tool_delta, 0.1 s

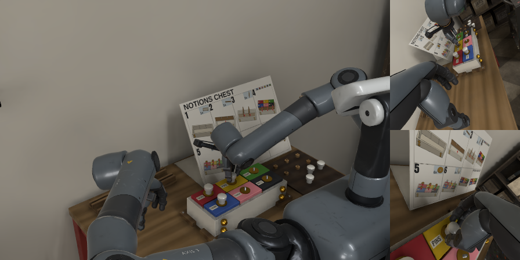R 114 817 1138, 0 100 0, 42 0 91, 24, tips 17 26 124, 25 67 124, 6 66 125, -14 42 57. L -113 728 845, 0 100 1, -43 0 -90, 66, tips 17 -6 124, 27 -88 125, 6 -88 125, -13 -40 67. Base. Camera 936, 0 50 87, 100 0 0

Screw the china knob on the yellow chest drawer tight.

R500500500500500455505t500499500i500502500m500503500r500500500 L500500500500500500501t500500500i501499500r500500500 B500500500
